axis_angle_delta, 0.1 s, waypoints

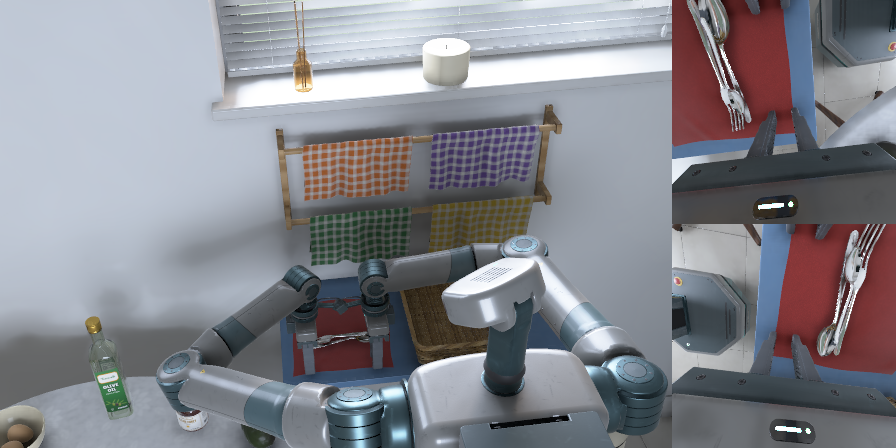R 542 145 13, 0 0 -100, 100 0 0, 29. L 548 312 13, 0 0 -100, -100 1 0, 29. Base. Camera -752 311 1364, 81 -5 -58, -10 -99 -5

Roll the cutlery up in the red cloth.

right position: 0.0 0.0 -0.4; rotation: -0.96 -0.18 -0.23 0.1; gripper: 2.6
left position: 0.0 0.0 -0.4; rotation: -0.94 0.34 0.03 0.4; gripper: 2.6
base: 0.0 -0.1 0.0
